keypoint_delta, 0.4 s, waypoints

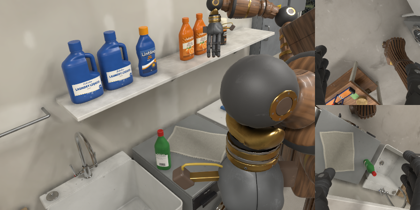R 245 460 1277, -2 96 -28, -30 -28 -91, 115, tips 0 -66 147, 23 66 147, 0 66 147, -23 66 147. L 92 368 248, 0 100 0, 10 0 99, 126, tips 0 76 145, 23 -74 147, 0 -74 147, -23 -74 147. Camera 1129, -5 50 87, 100 10 0

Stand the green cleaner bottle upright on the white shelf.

R452613500496492393460442477t500516501i500491501m500491501r500491501 L501500500
